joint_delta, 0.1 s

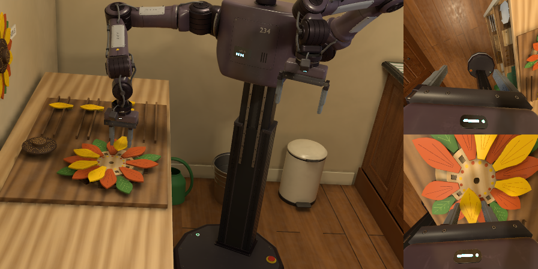R joints 77 72 -97 105 -72 -9 -74, 411 -355 99, 0 0 -100, 28 -96 0, 50. L joints -26 144 43 106 -77 45 144, 455 234 422, 0 0 -100, 0 -100 0, 110. Torso joints 860. Base. Camera 1788 412 980, -84 -29 -46, -37 92 10

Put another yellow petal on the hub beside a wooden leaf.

R551392462415496524373489 L502500500499498503498500 T498 B500500500
